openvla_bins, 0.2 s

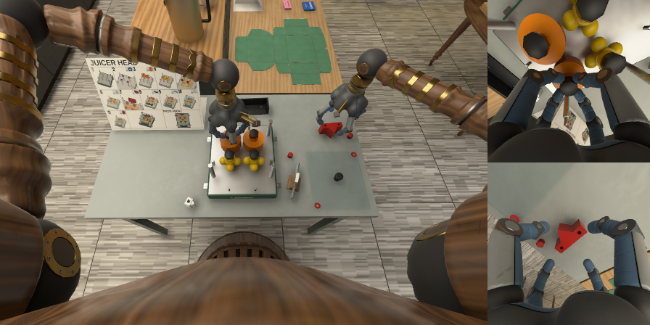R 389 -178 917, 0 44 90, -10 -90 43, 104, tips 0 -62 179, 61 0 179, 0 62 179, -62 0 179. L -52 -111 837, 0 43 90, 23 88 -42, 31, tips 0 25 178, 24 0 178, 0 -26 178, -27 0 178. Base. Head 0 64. Camera 839, 0 -43 -90

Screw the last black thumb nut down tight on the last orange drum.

128 128 128 128 128 128 135 128 128 128 128 128 128 128 128 128 128 128 128 128 129 128 128 160 194 21 128 128 128 128 128 128 128 128 128 128 128 128 128 128 128 128 128
